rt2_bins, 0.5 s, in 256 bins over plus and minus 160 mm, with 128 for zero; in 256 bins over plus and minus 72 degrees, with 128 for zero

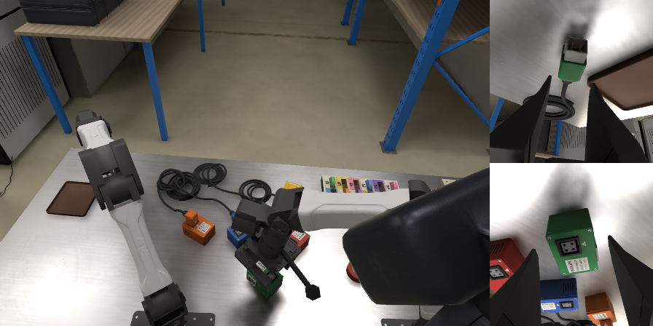R 156 56 75, 11 12 -99, -73 69 0, 75. L 478 571 53, 32 22 -92, -53 85 1, 41. Camera -239 135 817, 73 1 -68, 2 -100 2

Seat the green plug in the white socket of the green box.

0 128 128 128 128 128 128 1 132 131 106 128 128 128 114
